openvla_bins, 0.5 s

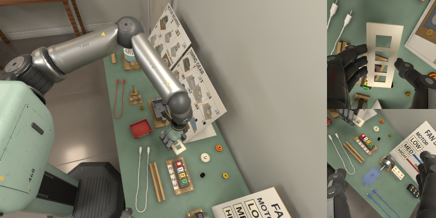R -27 276 418, 48 4 88, 86 18 -48, 126, tips 0 -75 145, 23 74 147, 0 74 147, -23 74 147. L 46 141 820, -7 54 84, 84 -43 35, 44, tips 0 32 144, 23 -31 146, 0 -31 146, -23 -31 146. Base. Camera 1689, 5 -54 -84

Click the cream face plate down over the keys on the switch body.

128 129 128 128 128 128 255 128 128 128 128 128 128 128 128 128 128 128 128 152 212 107 125 154 167 61 128 128 128 128 128 128 128 128 128 128 128 128 128 128 128
